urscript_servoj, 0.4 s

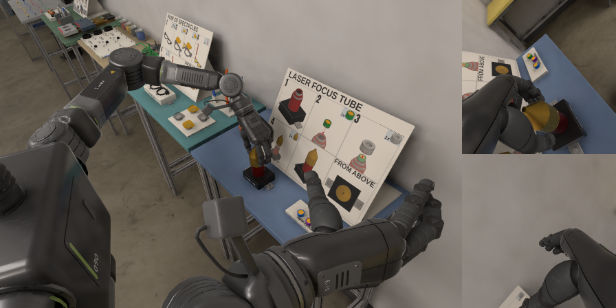R joints 63 61 -22 131 -129 67 -58, 469 -211 472, 59 79 -18, 80 -59 6, 96, tips 15 -12 123, 21 106 124, 4 106 125, -13 107 122, -28 104 102. L joints 100 62 -112 90 126 -52 -59, 475 283 97, 0 0 -100, -32 95 0, 50, tips 15 -14 125, 24 -79 126, 7 -79 126, -10 -40 66, -22 -39 60. Torso joints 325. Base. Camera 297 -415 756, 11 74 -66, 95 -27 -14
servoj([1.0916, 1.0724, -0.3760, 2.2798, -2.2538, 1.1700, -1.0113]) # right
rq_move(0) # right
set_thumb([0.015, -0.012, 0.123]) # right
set_index([0.021, 0.106, 0.124]) # right
set_middle([0.004, 0.106, 0.125]) # right
set_ring([-0.013, 0.107, 0.122]) # right
set_little([-0.028, 0.104, 0.102]) # right
servoj([1.7433, 1.0781, -1.9498, 1.5759, 2.2003, -0.9159, -1.0222]) # left
rq_move(121) # left
set_thumb([0.015, -0.014, 0.125]) # left
set_index([0.024, -0.079, 0.126]) # left
set_middle([0.007, -0.079, 0.126]) # left
set_ring([-0.010, -0.040, 0.066]) # left
set_little([-0.022, -0.039, 0.060]) # left
set_torso([0.325])
set_base([0.000, 0.000, 0.0000])

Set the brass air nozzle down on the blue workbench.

servoj([1.0976, 1.0710, -0.3760, 2.2783, -2.2505, 1.1732, -1.0125]) # right
servoj([1.6448, 0.8062, -1.8499, 1.1746, 2.3310, -1.5236, -1.8513]) # left
set_middle([0.007, -0.080, 0.126]) # left
set_little([-0.021, -0.039, 0.060]) # left
set_torso([0.324])
set_base([0.000, 0.000, 0.0002])
